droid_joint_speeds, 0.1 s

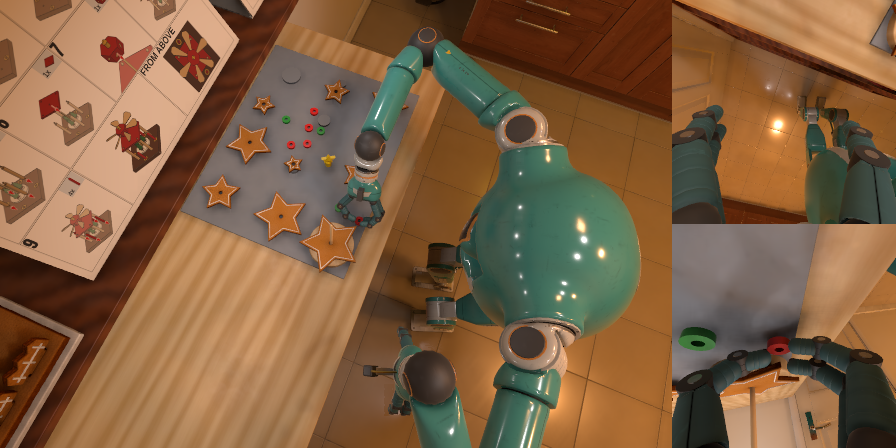R joints 88 72 -68 124 96 -50 -98, 419 -68 24, 0 57 -82, -96 22 16, 16, tips 0 -21 130, 12 12 130, -12 10 130. L joints 79 93 -12 130 -57 114 -22, 325 296 229, 0 1 -100, 0 -100 -1, 126, tips 0 75 145, 12 -74 147, -12 -74 147. Torso joints 397. Base. Camera 468 273 1058, 1 -31 -95, -100 -10 2

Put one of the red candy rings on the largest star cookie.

[0.26, 0.15, 0.18, 0.21, 0.02, -0.13, 0.61, 1.00, 0.000, 0.000, 0.000, 0.000, 0.000, 0.000, 0.000, 0.000, 0.000, 0.00, 0.00, 0.00, 0.00, 0.00, 0.00, 0.00, 0.00, 0.000, 0.000, 0.000, 0.000, 0.000, 0.000, 0.000, 0.000, 0.000, 0.000, 0.000, 0.000, 0.00]
